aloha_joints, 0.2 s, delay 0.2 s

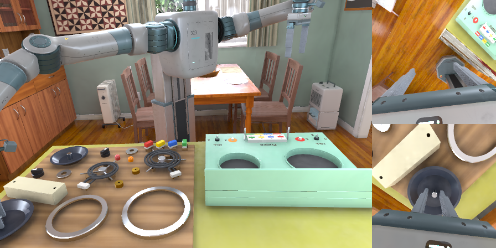R joints 81 96 -115 51 -66 65 -127, 224 -930 30, -1 0 -100, 97 -24 0, 38. L joints 109 55 -86 125 -70 99 -107, 459 261 330, 0 0 -100, 0 -100 0, 128. Torso joints 777. Base. Camera 960 -890 507, -68 61 -40, 69 72 -5
[1.904, 0.952, -1.505, 2.187, -1.215, 1.729, -1.872, 1.00, 1.409, 1.681, -2.006, 0.888, -1.156, 1.133, -2.219, 0.30, 0.777, 0.000, 0.000, 0.000]

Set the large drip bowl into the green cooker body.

[1.904, 0.952, -1.505, 2.187, -1.215, 1.729, -1.872, 1.00, 1.409, 1.681, -2.004, 0.889, -1.158, 1.135, -2.219, 0.00, 0.777, 0.000, 0.000, 0.000]
